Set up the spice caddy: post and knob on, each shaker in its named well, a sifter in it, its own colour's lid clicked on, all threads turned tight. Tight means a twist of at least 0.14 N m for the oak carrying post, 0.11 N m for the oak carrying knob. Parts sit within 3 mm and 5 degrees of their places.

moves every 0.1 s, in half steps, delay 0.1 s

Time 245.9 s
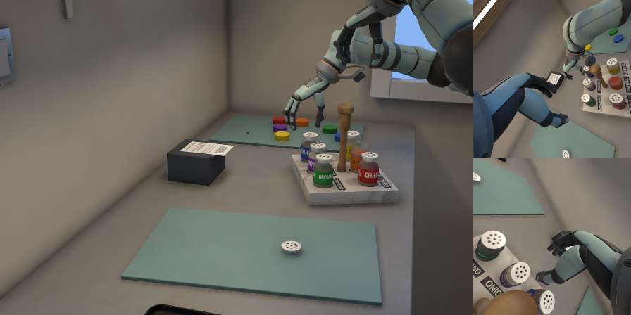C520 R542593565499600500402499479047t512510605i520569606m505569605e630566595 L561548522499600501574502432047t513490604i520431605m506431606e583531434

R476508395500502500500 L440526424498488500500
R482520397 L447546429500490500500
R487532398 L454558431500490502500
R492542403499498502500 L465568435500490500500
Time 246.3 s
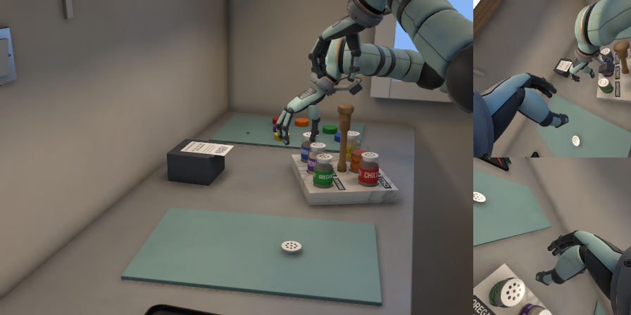C520 R535595539499600500402500482047t512510605i520569606m505569605e619565583 L546552504500600501580501440047t513490604i520431605m506431606e580536421

R497550408499496502500e467520452 L475572442500492500500
R500556411 L485560456498494500500
R501556415500496500500 L495544470498496500500
R504546433 L499522486
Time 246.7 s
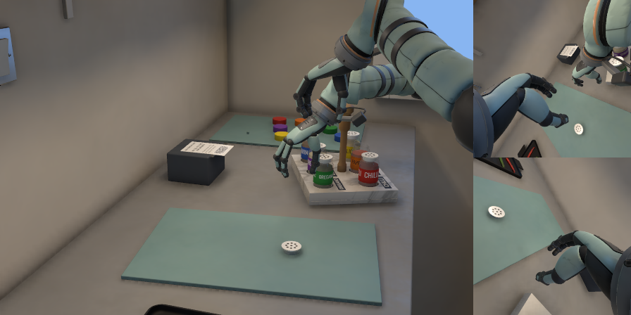C520 R533605520499600500402499481047t512510605i520569606m505569605e612569573 L539566492499600502584502445047t513490604i520431605m506431606e578544408

R505534455 L501504498
R505516478
hold
hold
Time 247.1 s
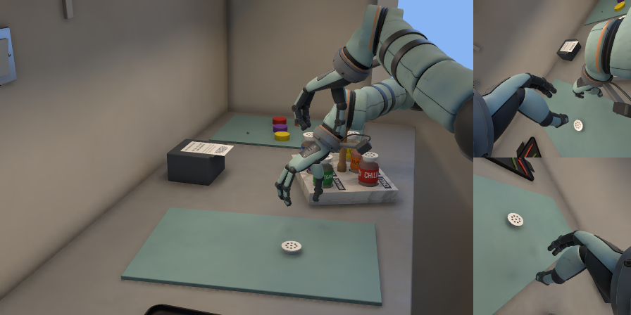C520 R534615507499600500402499479047t512510605i520569606m505569605e609573566 L539571489499600501584501446047t513490604i520431605m506431606e578546406

hold
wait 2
R502498501
R503498503 L505496503
hold
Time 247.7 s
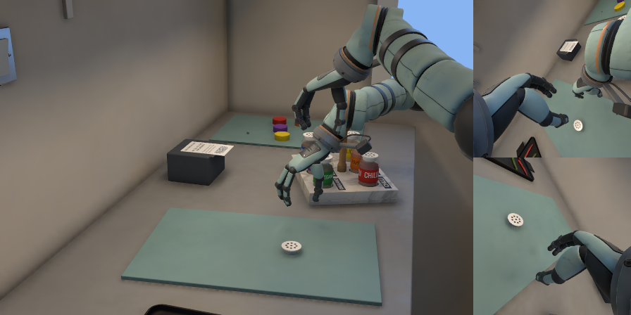C520 R533615507499600500402499479047t512510605i520569606m505569605e609573566 L539571489499600501584501446047t513490604i520431605m506431606e578546406

hold
hold
B500504501
B499516501
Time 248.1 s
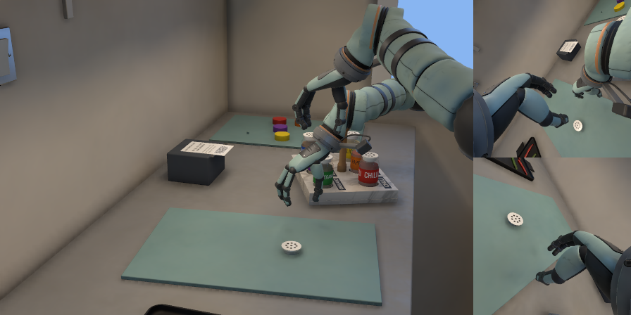C520 R534615507499600500402499479047t512510605i520569606m505569605e609573566 L539571489499600501584501446047t513490604i520431605m506431606e578545406

L501498496 B498532501
B498544501
B498550502
B497549502
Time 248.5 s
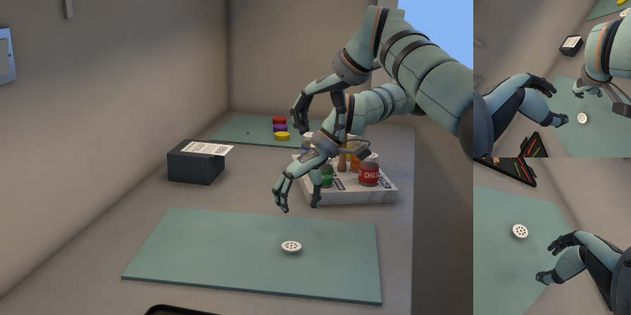C520 R531615496499600499402499479047t512510605i520569606m505569605e606573553 L536571478499600500584501447047t513490604i520431605m506431606e575546393

B498540502
B499525501
hold
hold
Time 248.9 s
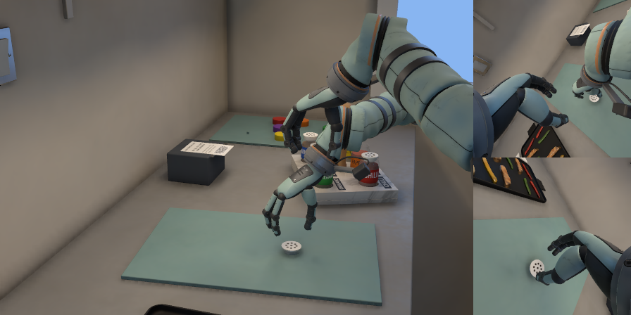C520 R526615476499600501402499478047t512510605i520569606m505569605e601573537 L531571457499600502585502447047t513490604i520431605m506431606e571545377

hold
hold
hold
hold
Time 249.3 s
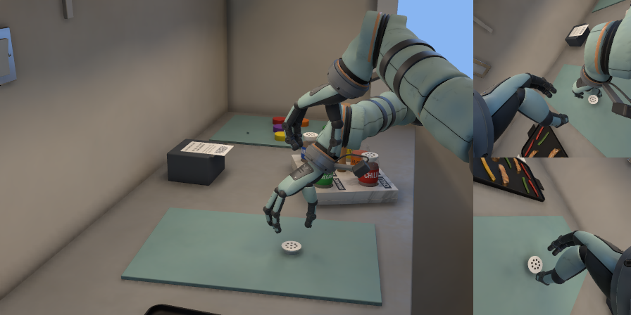C520 R526615478499600500402499478047t512510605i520569606m505569605e601573537 L532571461499600500585501447047t513490604i520431605m506431606e571545377

hold
hold
R503498505500510500500
R505500505500520500500
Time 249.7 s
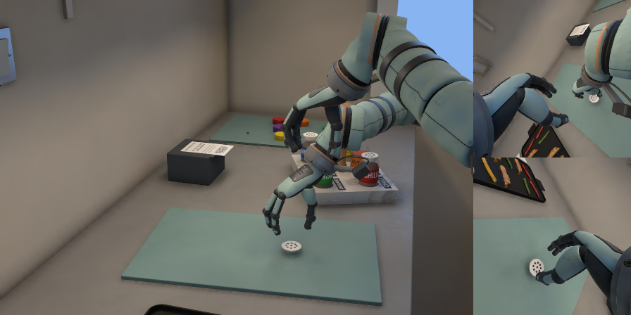C520 R526615477499600500402499478047t512510605i520569606m505569605e601573537 L531571459499600501585501447047t513490604i520431605m506431606e571545377

R505506505500524500500
R503510505500526500500
R503510505500524500500
R505510505500520502500
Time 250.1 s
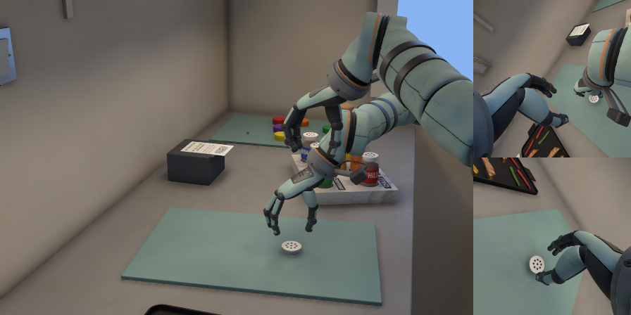C520 R526617478499600500400499495047t512510605i520569606m505569605e601572535 L531571459499600501585501447047t513490604i520431605m506431606e571545377

hold
R502498501
hold
hold
R501510496
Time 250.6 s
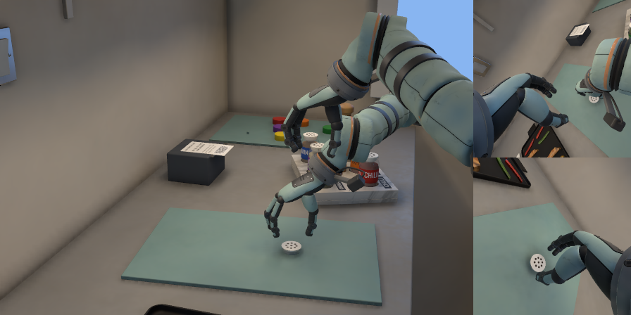C520 R526618479498600500400498504047t512510605i520569606m505569605e600572535 L531571459499600501585501447047t513490604i520431605m506431606e571545377

R500524492
R501528496
R502526500
hold
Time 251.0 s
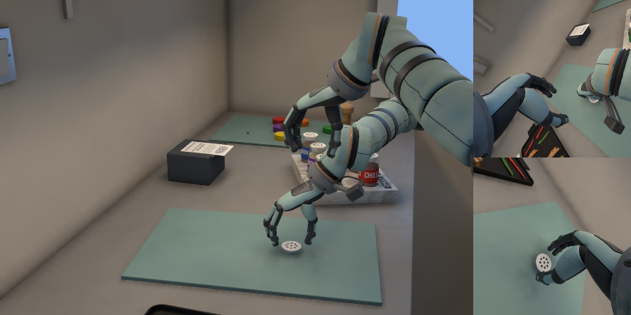C520 R526623478499600501400499504047t512510605i520569606m505569605e600575533 L531571459499600501585501447047t513490604i520431605m506431606e571545377

R502500501
hold
hold
Rt500505500i500496500m500495500
hold
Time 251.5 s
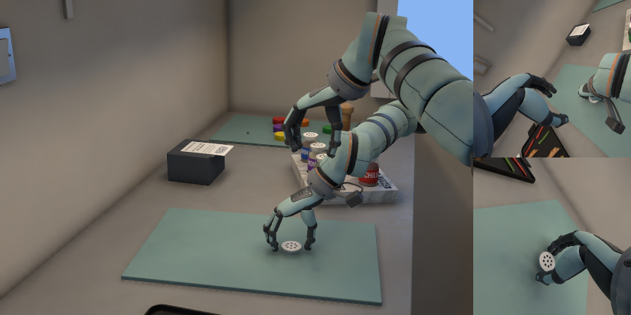C520 R526625478498600501400498504047t512510605i520569606m505569605e600576533 L531571459499600501585501447047t513490604i520431605m506431606e571545377

Rt500505500i500495500m500495500
R504498499t500501500i500499500m500499500
Rt501505499i500497499m500498499
Rt500501500m500498500
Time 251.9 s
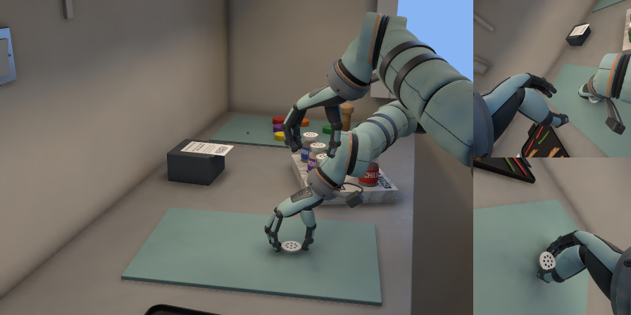C520 R526625478498600500400498504037t512514605i520565606m505564605e600576533 L531571459499600501585501447047t513490604i520431605m506431606e571545377

R502496501t500502500i500497500m500499500
Rt500505500i500496500m500497500
Rt501510498i499494499m500495499
Rt501510498
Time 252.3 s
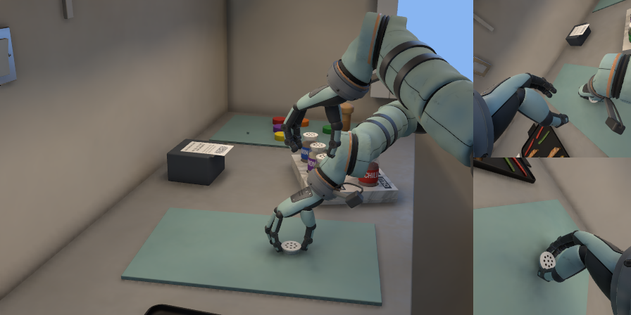C520 R526625478498600500400498504033t513517605i520562605m505562605e600576533 L531571459499600501585501447047t513490604i520431605m506431606e571545377

Rt500508498i499495499
Rt500505500i500496500
Rt500502500i500498500m500498500
Rt500501500m500499500
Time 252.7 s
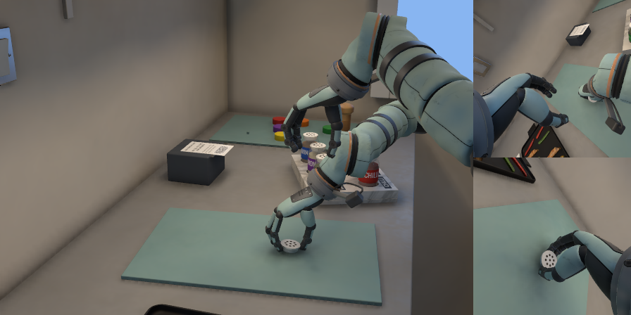C520 R526625478498600500400498504029t513518604i520560605m505560605e600576533 L531571459499600501585501447047t513490604i520431605m506431606e571545377

R504488501500502498500i500499500
R504474501500504498500t500501500m501500500
R509462510500512500500
R522456523500522502500t500501500i500499500
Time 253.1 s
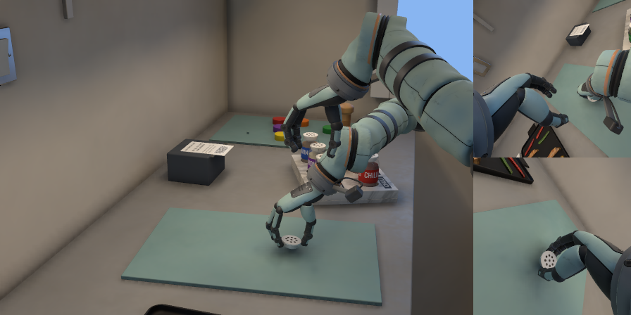C520 R526622478499600500400499507031t513517604i520560605m505561605e600575533 L531571459499600501585501447047t513490604i520431605m506431606e571545377

R536452538500530500500
R551448555500534500500t500501500m499500500
R560450567500534500500
R563452571500532498500e535448551
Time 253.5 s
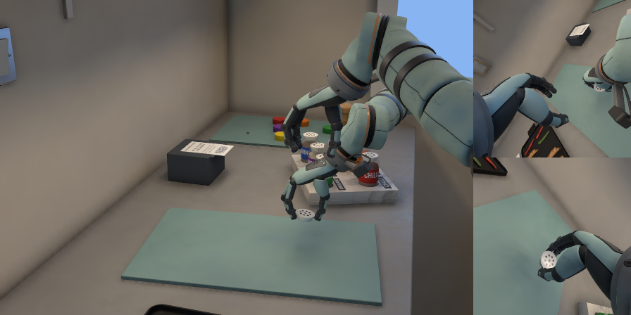C520 R535612488498600500404498529031t512517605i520560605m505561605e603567540 L531571459499600501585501447047t513490604i520431605m506431606e571545377

R566454572501532498500
R566458574501532498500i499500500
R568462574501530498500
R570464573501530498500
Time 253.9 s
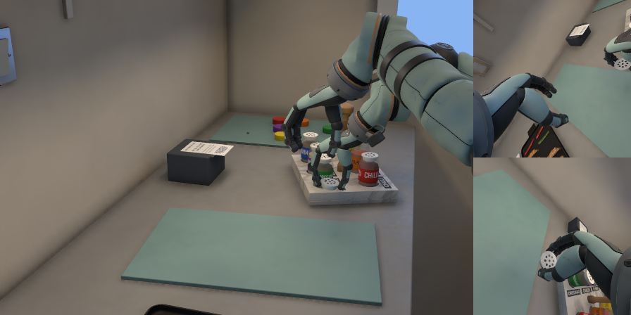C520 R548603504499600500414499551031t512517605i520560605m505561605e612555551 L532571459499600501585501447047t513490604i520431605m506431606e571545377

R570468575500530498500
R570472575500530498500i501500500
R572476575501530498500
R574478574501530498500
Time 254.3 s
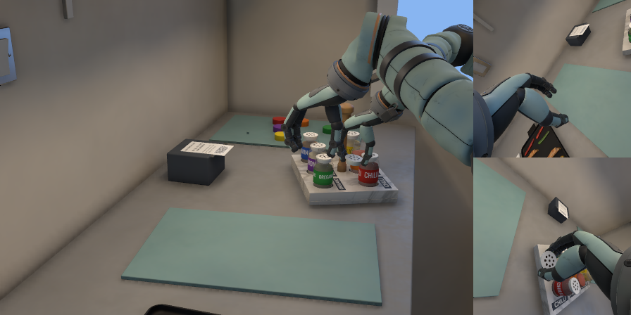C520 R563597520499600500427499568031t512517605i520561605m505561605e625547562 L531571460499600501585501447047t513490604i520431605m506431606e571545377

R571482577501530498500i500499500
R568486582501530498500
R555494587501530498500
R538504594501530498500
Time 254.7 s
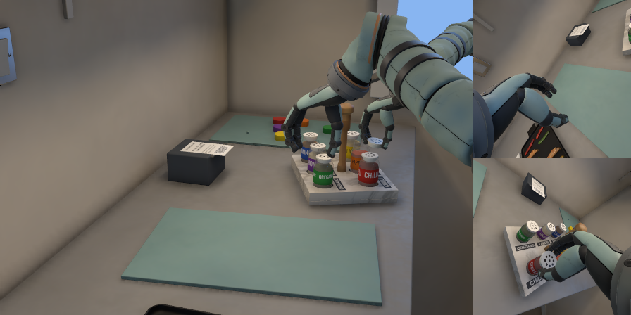C520 R576594535499600501442499581031t512517605i520560605m505561605e641542571 L532571460499600501585501447047t513490604i520431605m506431606e571545377

R516514595500528500500
R492522591500526500500
R478524578502520500500
R474520554502512500500
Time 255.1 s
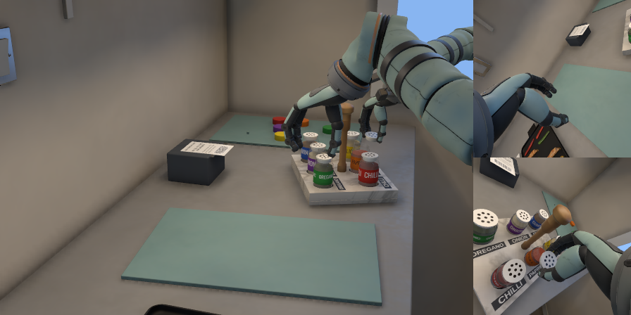C520 R579598558500600500462500592031t512517605i520560606m505561605e651546576 L532571460499600501585501447047t513490604i520431605m506431606e571545377

R481512530502506500500
R492504510
R500498500
Rt501501500
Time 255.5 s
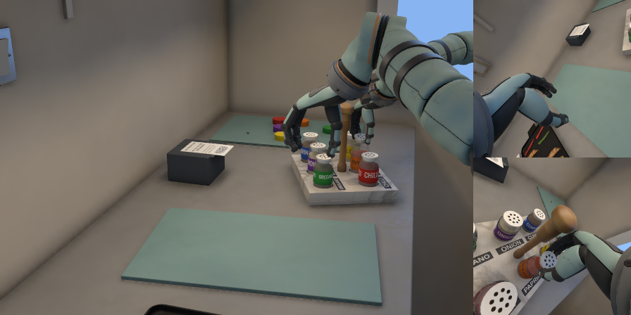C520 R575601564500600501466499594031t512517605i520560606m505561605e650549577 L531571460499600501585501447047t513490604i520431605m506431606e571545377

hold
hold
Rt500501500
R499496496
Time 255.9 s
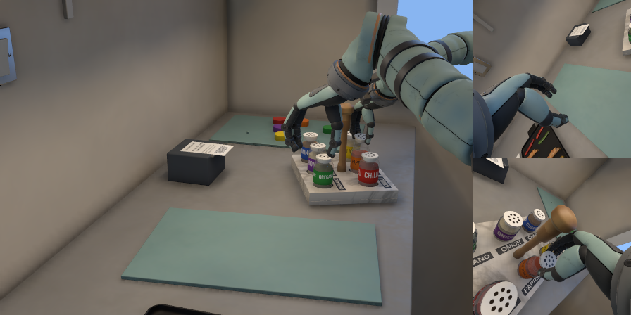C520 R575601564500600501466499594031t513517605i520560606m505561605e650549577 L532571460499600501585501447047t513490604i520431605m506431606e571545377

hold
hold
hold
R501504498
R501508498
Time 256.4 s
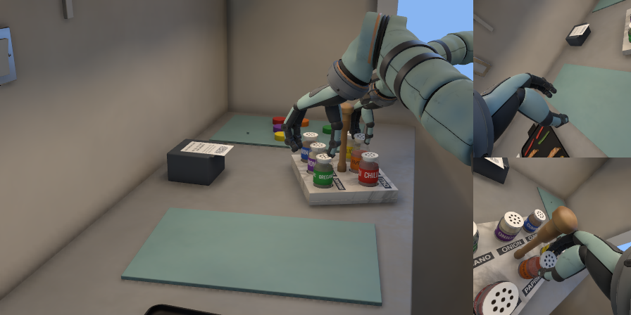C520 R575601563500600501466499594031t513517605i520560606m505561605e649549577 L532571460499600501585501447047t513490604i520431605m506431606e571545377

R501508498
R502508500
hold
R503498497
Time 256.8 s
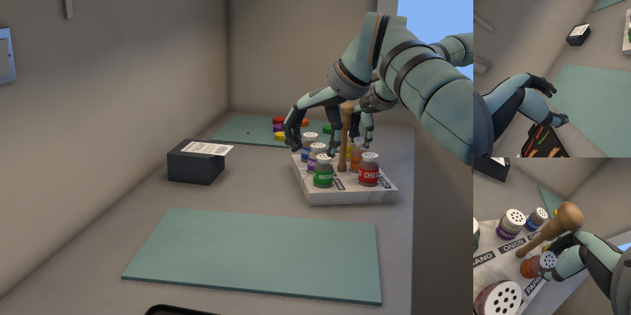C520 R575603563500600501466499594031t513517605i520560606m505561605e649550577 L531571460499600501585501447047t513490604i520431605m506431606e571545377

hold
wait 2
Rt500501500
Rt500499500i500501500m500501500
Rt500498500i500502500m500502500
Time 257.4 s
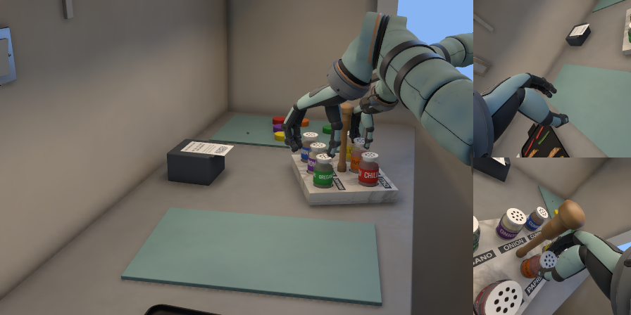C520 R575603563500600501466499594031t513517605i520560606m505561605e649550577 L532571460499600501585501447047t513490604i520431605m506431606e571545377

Rt500497500i500503500m500503500
Rt500497500i500503500m500503500
Rt500494500i500507500m500507500
Rm500505500
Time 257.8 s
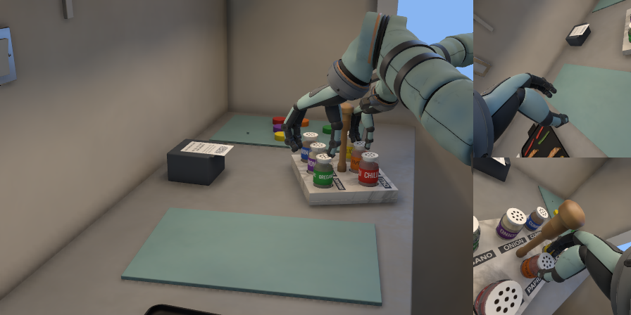C520 R575603563500600501466499594037t513514605i520564606m505564605e649550577 L532571460499600501585501447047t513490604i520431605m506431606e571545377

hold
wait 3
R502496500
R502492500
R502490500
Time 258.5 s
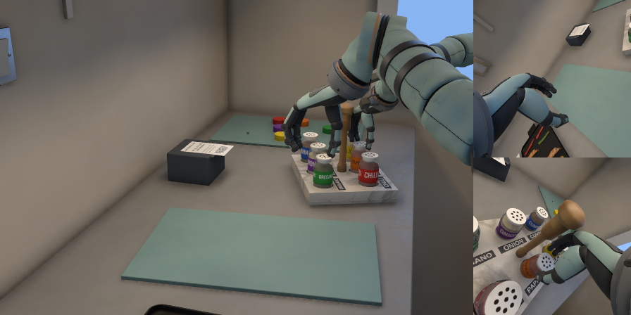C520 R575603563500600501466499594046t513510605i520569606m505569605e649550577 L532571460499600501585501447047t513490604i520431605m506431606e571545377

R501492498
hold
hold
hold
R503484503498498500500t500495500i500505500m500505500
